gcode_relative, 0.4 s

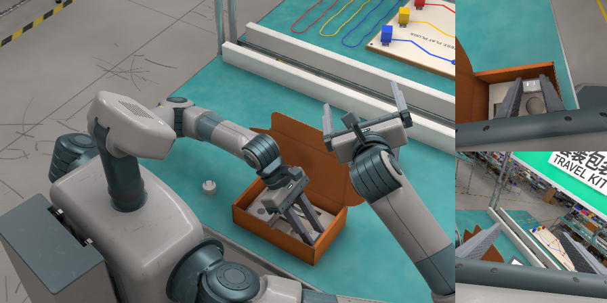R 530 -154 485, 72 67 -19, 69 -63 37, 128. L 469 -106 56, 11 -59 -80, -98 -18 0, 37. Base. Camera -292 -707 1317, 45 54 -71, 73 -68 -5

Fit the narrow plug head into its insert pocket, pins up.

T2 G91 G1 X-0.3 Y0.0 Z-6.9 A0.0 B0.0 C0.0 S26.2
